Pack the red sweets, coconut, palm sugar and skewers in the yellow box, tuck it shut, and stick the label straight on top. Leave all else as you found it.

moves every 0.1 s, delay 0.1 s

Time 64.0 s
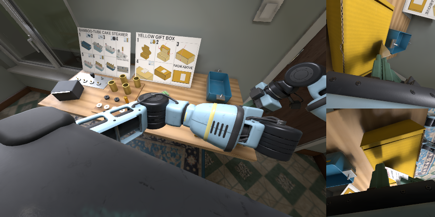C552 R590600326467594509474500403000e626554247 L575596318517564575514423563000e494571306

R471511498500496500500 L498512492
R466513500 L498514495
R470512503 L499513497
R482512502 L500509498
R494511501 L500502499500500500514
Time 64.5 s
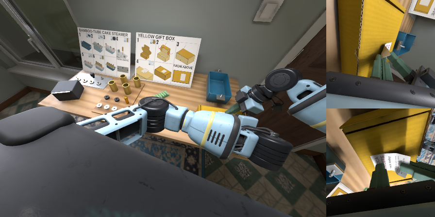C552 R576605327466594508478500402000e623557251 L574604315517564575514423563000e494574305

R500507500
R500508500
L501499501
L500498499
L496496492
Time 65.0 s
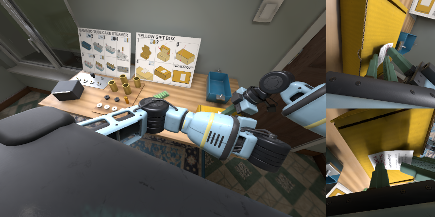C552 R575607327466594508478501402000e622559252 L574604315517564575514423563014e494574305

L492494485
L485492488
R500506500 L477490494500499500526
R500503497 L469489504e481490521
R499499493 L463488510e475472532
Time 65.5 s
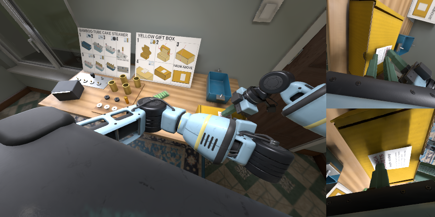C552 R575607327466594508478501402000e622559252 L565600309517564575514423563029e489574309

R497499485 L460487513e472464534
R496500480 L459487513e470467529
R497503486 L459486513e467472525
R499506495 L462487512e468477520
R500507500 L476494508e480487511
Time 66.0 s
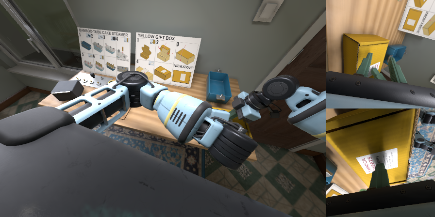C552 R573607321466594509478501402000e625559247 L544592316517564575514423562040e473558325

R500507499
R499503497
R498499492
R496499484
R496500480
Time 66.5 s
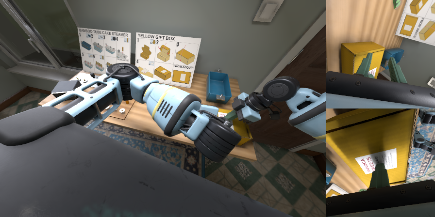C552 R573607318466594508478500402000e627559244 L540592317517564575514423563040e471557325

R498503487
R499507496e502499498
R500507500
hold
hold
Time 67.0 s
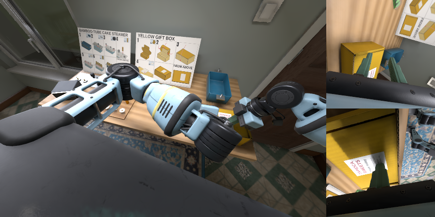C552 R572607314466594509478501402000e629558242 L540591317516564575514423563040e471557325

hold
hold
L500500501
L501500502
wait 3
R507492496
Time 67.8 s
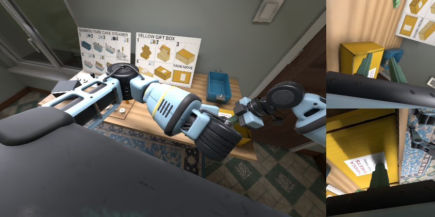C552 R572607314466594508478501402000e629558242 L540591317516564575514423563040e471557325

R516478492499500499540
R527471489500500500540
R535476483500500500540
R539480481500500500536
R540481482
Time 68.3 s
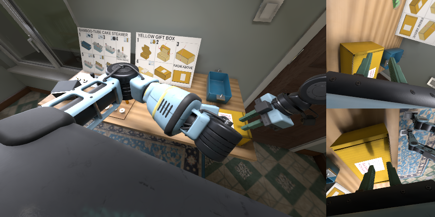C552 R587595306467594508478501402043e635553231 L540591317517564575514423563040e471557325

R540481482e510488472
R537482483e508488475
R522489489
hold
R500500501
